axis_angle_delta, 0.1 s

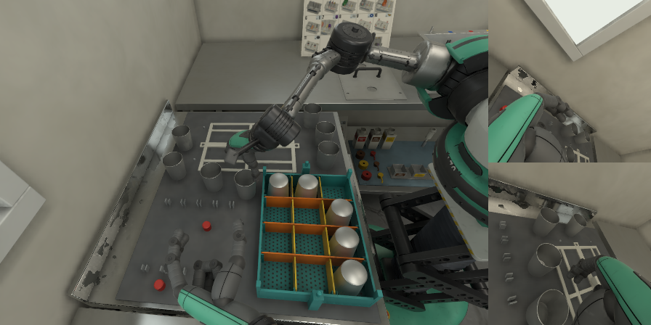R 606 -29 124, 0 0 -100, 71 -70 0, 79, tips 15 0 125, 23 94 126, 7 94 126, -10 40 66, -22 39 60. L 622 239 285, 13 -99 -2, -96 -13 26, 75, tips 15 -2 125, 24 -91 125, 7 -92 125, -10 -41 66, -22 -39 59. Base. Camera 533 398 624, 11 -66 -74, -99 -9 -7

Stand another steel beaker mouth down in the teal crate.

right position: -0.1 0.0 -0.6; rotation: 0.09 -0.10 0.99 0.1; gripper: 7.9; thumb: 0.0 0.1 0.0; index: 0.0 0.0 0.0; middle: 0.0 0.0 0.0; ring: 0.0 0.0 0.0; little: 0.0 0.0 0.0
left position: 0.0 0.0 0.0; gripper: 7.5; thumb: 0.0 0.0 0.0; index: 0.0 0.0 0.0; middle: 0.0 0.0 0.0; ring: 0.0 0.0 -0.1; little: 0.0 0.0 0.0
base: 0.0 0.0 0.0
